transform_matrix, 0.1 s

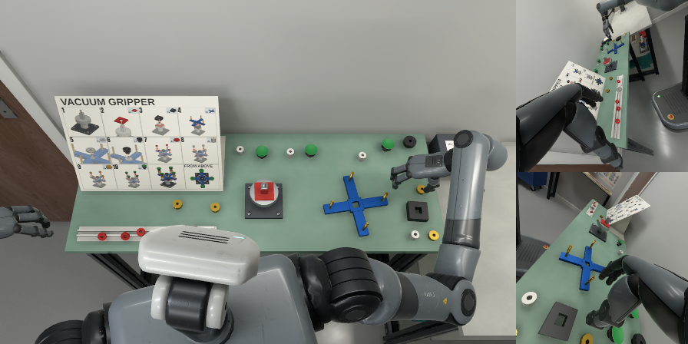R 318 -575 104, -1 1 -100, 48 88 0, 66, tips 17 5 124, 27 88 125, 6 88 124, -13 40 67. L 347 377 272, -1 1 -100, -33 94 1, 96, tips 17 13 122, 29 -106 123, 6 -107 125, -18 -107 121. Camera -39 -46 1141, 43 -12 -89, -25 -97 0
right matrix: -0.875 0.483 -0.008 0.318 0.483 0.875 0.005 -0.575 0.010 0.001 -1.000 0.104; gripper: 0.066; thumb: 0.017 0.005 0.124; index: 0.027 0.088 0.125; middle: 0.006 0.088 0.124; ring: -0.013 0.040 0.067
left matrix: -0.942 -0.335 -0.009 0.347 -0.335 0.942 0.005 0.377 0.007 0.008 -1.000 0.272; gripper: 0.096; thumb: 0.017 0.013 0.122; index: 0.029 -0.106 0.123; middle: 0.006 -0.107 0.125; ring: -0.018 -0.107 0.121

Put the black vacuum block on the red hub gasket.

right matrix: -0.931 0.365 -0.002 0.285 0.365 0.931 -0.006 -0.603 0.000 -0.006 -1.000 0.078; index: 0.028 0.088 0.125
left matrix: -0.942 -0.335 -0.010 0.347 -0.335 0.942 0.006 0.377 0.007 0.009 -1.000 0.272
